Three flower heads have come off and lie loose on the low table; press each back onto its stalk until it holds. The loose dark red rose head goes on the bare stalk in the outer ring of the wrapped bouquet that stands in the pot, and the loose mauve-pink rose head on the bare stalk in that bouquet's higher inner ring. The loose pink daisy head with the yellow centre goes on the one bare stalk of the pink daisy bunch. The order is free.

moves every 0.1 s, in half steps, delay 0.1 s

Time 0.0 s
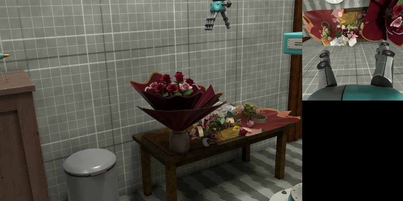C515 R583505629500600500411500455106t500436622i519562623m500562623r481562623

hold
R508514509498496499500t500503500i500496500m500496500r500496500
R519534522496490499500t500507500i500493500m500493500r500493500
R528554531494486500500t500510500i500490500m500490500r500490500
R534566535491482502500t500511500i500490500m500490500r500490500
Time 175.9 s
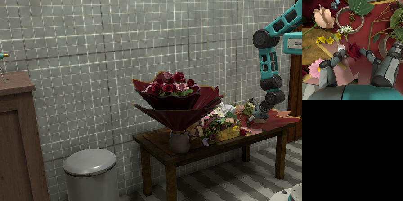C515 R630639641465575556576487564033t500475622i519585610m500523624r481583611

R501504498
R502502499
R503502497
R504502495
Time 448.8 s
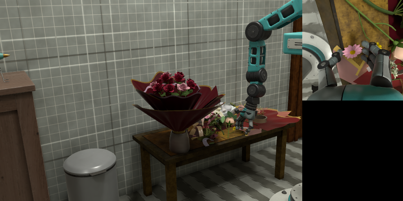C515 R614643620473596503463487592043t500471622i519527623m500530623r481527623

Rt500491500i500507500m500505500r500507500
Rt500490500
Rt500491500m500502500
Rt500492500
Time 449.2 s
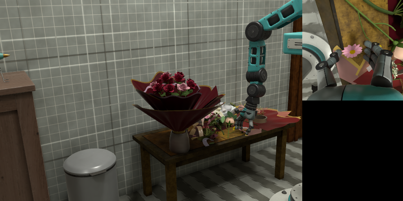C515 R614643620473596503462487592053t500466621i519533623m500534623r481533623

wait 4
Rt500498500
Rt500498501
Rt500499501
hold
Rt500500501
R500504500502500501500
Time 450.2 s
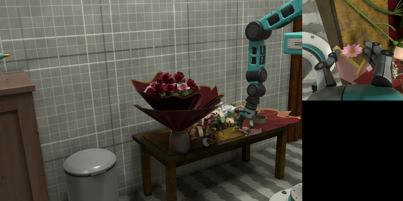C515 R614643620474596503462487592057t500462622i519534623m500534623r481534623

hold
R500504500t500501500
hold
R500502500m500501500r500501501
R500498500
R500494500499504498500
R498492499490512493500i500501500
R498494499484518489500
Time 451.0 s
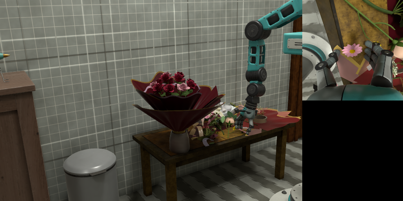C515 R615642620475597502465489593057t500463622i519534623m500535623r481535623

R498498501485520487500
R498500501488514490500
hold
R500500500498502499500
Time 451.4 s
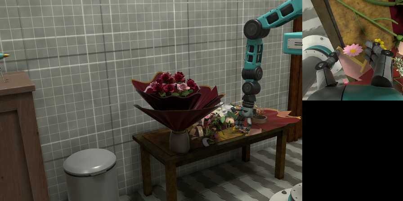C515 R614642620482598495476500597057t500463622i519535623m500535623r481535624

hold
hold
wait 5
R500504500
R500506500
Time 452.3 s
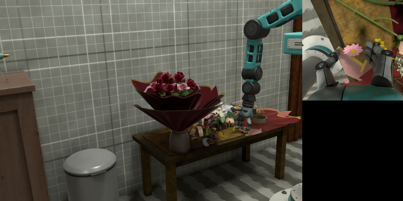C515 R614642620482598495476501597057t500463622i519535623m500535623r481535624

R502506501
hold
R500502500
hold
hold
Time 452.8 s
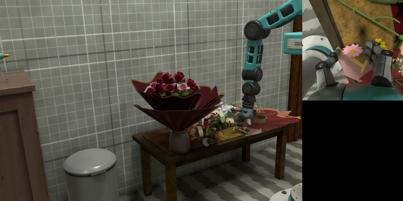C515 R614643620482598495476501597057t500463622i519535623m500535623r481535624

hold
Rt500503500i500496501m500497500r500497500
Rt500505500i500495501m500495500r500495500
Ri500495500
Rt500505500i500495500m500495500r500495500
Rt500505500m500496500r500496500
Rt500502500i500499500m500499500r500499500
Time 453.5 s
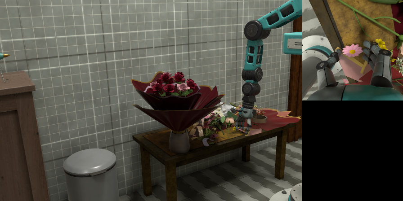C515 R614643620482598495476501597049t500467622i519530623m500531623r481530624

Rt500506499i500498499m500497499r500498499
Rt500508498i500497499m500495499r500497499
hold
Rt500508499i500496500m500492499r500496500
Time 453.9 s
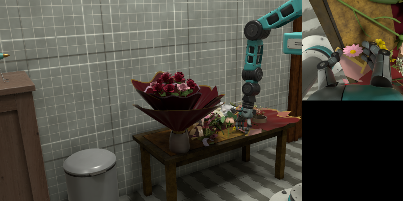C515 R614643620482598495476501597047t500470622i519527623m500531623r481527623

Rm500491499
Ri500497500r500497500
Ri500498500
Rt500505499m500493499
Rt500503500i500501500r500501500
Rt500502500m500494500
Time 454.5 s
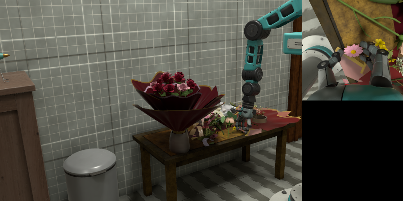C515 R614643620482598495476501597044t500471622i519523623m500531623r481523623

Rt500501500m500495500
Rr500501500
Ri500501500r500501500
hold
Rt500501499i500501500r500501500
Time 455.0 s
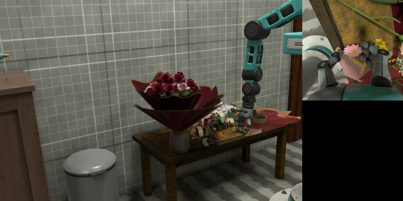C515 R614643620482598495476501597044t500471622i519524623m500530624r481525623

Rm500497499
Rr500501500
Rt500503500m500496499
R500498500t500505500i500499500m500495500r500499500
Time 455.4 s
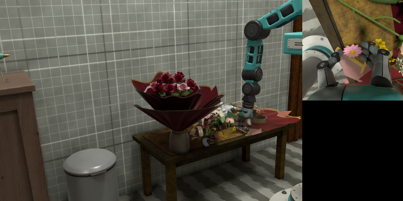C515 R614643620482598495476501597044t500470621i519525623m500529623r481525623

R500494500t500506500i500498500r500498500
R500490500m500494500
R499484502t500504499i500499500m500495499
R497476503t500502500
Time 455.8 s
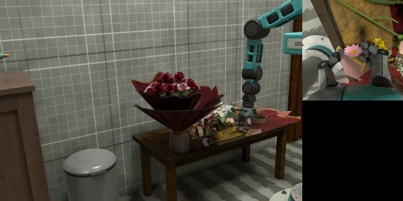C515 R614641620482598495476501597043t500472622i519523623m500529624r481524623

R497470503i500501500m500496499r500501500
R495466503t500501500
R492462506501500498500
R489464509i500501500r500501500
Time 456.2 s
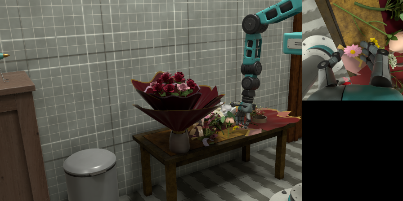C515 R613634620483598495476501597043t500471622i519524623m500529623r481524623

R488464511501500496500t500501500m500497500
R486464513502500494500
R483466516502500494500
R477466520502502492500
